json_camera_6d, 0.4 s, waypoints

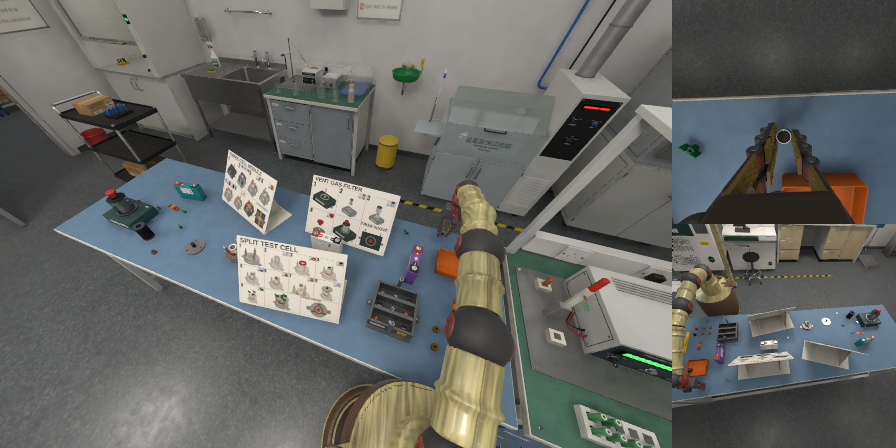R 536 42 1119, 2 65 76, 94 26 -24, 22. Base. Camera 918, 0 -66 -75
{"arm": {"position": [0.536, 0.042, 1.119], "rotation": [0.353, -0.716, 0.602, 0.935, 0.260, -0.240], "gripper": 0.022}, "base": [0.000, 0.000, 0.000]}

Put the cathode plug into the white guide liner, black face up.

{"arm": {"position": [0.487, 0.005, 0.966], "rotation": [0.331, -0.717, 0.614, 0.944, 0.244, -0.224], "gripper": 0.012}, "base": [0.000, 0.000, 0.000]}
